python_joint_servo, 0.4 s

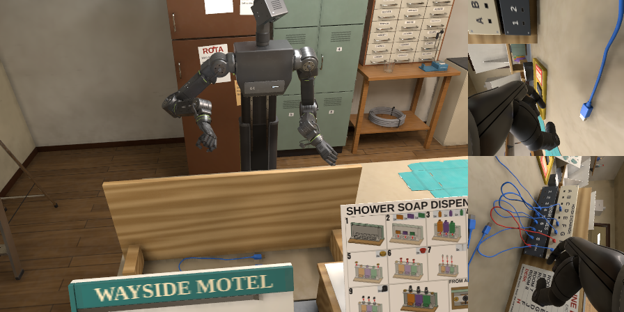R joints -6 52 -1 136 27 -63 -27, 469 -304 247, 56 -47 -68, 64 77 0, 16, tips 14 20 91, 14 60 91, 5 37 63, -9 34 56, -18 33 49. L joints -18 10 -12 123 -42 -70 -2, 389 295 87, 5 73 -68, -100 7 0, 16, tips 14 -20 91, 14 -60 92, 6 -36 62, -8 -33 56, -18 -33 50. Torso joints 817. Base. Camera 1718 -228 1019, -84 3 -54, 6 100 -4
right.servo_j([-0.097, 0.900, -0.012, 2.375, 0.474, -1.096, -0.477])
right.gripper.move(0.016)
right.move_thumb(0.014, 0.020, 0.091)
right.move_index(0.014, 0.060, 0.091)
right.move_middle(0.005, 0.037, 0.063)
right.move_ring(-0.009, 0.034, 0.056)
right.move_little(-0.018, 0.033, 0.049)
left.servo_j([-0.316, 0.174, -0.204, 2.145, -0.725, -1.227, -0.036])
left.gripper.move(0.016)
left.move_thumb(0.014, -0.020, 0.091)
left.move_index(0.014, -0.060, 0.092)
left.move_middle(0.006, -0.036, 0.062)
left.move_ring(-0.008, -0.033, 0.056)
left.move_little(-0.018, -0.033, 0.050)
torso.move(0.817)
base.move(0.000, 0.000, 0.000)

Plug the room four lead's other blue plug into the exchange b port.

right.servo_j([-0.097, 0.901, -0.011, 2.375, 0.475, -1.096, -0.477])
right.move_thumb(0.014, 0.019, 0.090)
right.move_ring(-0.009, 0.033, 0.056)
left.servo_j([-0.320, 0.226, -0.252, 2.004, -0.766, -1.155, 0.131])
left.move_middle(0.006, -0.036, 0.063)
left.move_little(-0.018, -0.033, 0.049)
